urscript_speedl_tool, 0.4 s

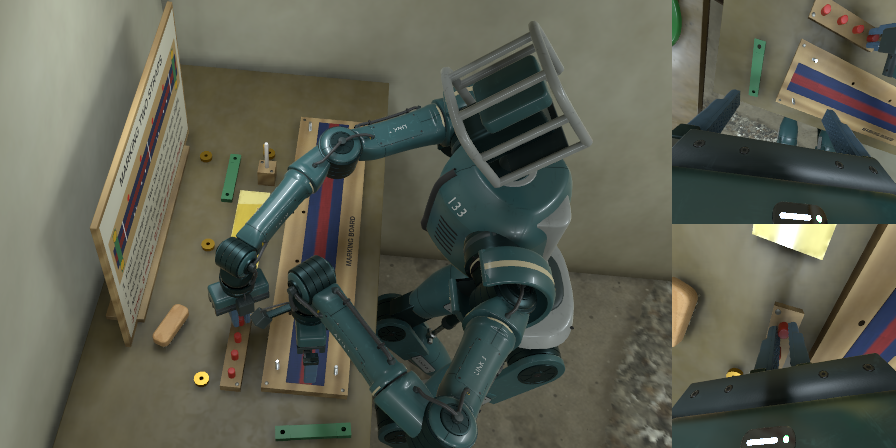R -124 1423 882, 0 100 -1, 90 0 43, 13. L 11 1255 723, -1 100 0, -9 0 100, 110. Base. Camera 2262, 4 78 62, 100 -5 0

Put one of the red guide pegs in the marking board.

speedl(in_tool([0.013, 0.012, -0.055, 0.00, 0.00, 0.00]), a=5) # right
rq_move(255) # right
speedl(in_tool([0.000, 0.000, 0.000, 0.00, 0.00, 0.00]), a=5) # left
rq_move(0) # left
set_base([0.000, 0.000, 0.000])
